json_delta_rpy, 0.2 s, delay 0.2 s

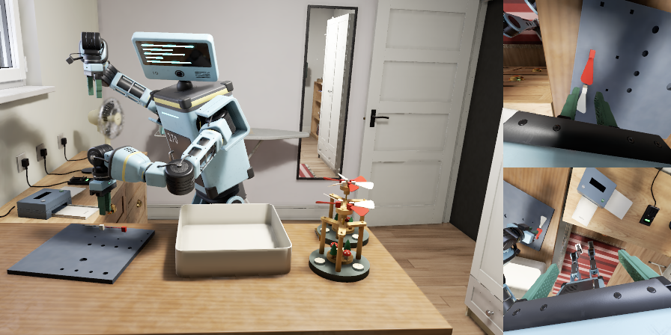R 412 -132 490, 0 0 -100, 0 -100 0, 110. L 485 182 98, -1 0 -100, 69 72 0, 29. Base. Camera 871 1632 666, -56 -78 -27, -82 58 3

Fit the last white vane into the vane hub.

{"left": {"position": {"x": 1.3, "y": -1.3, "z": -2.4}, "rotation": {"roll": 0.0, "pitch": 0.1, "yaw": 0.2}}}
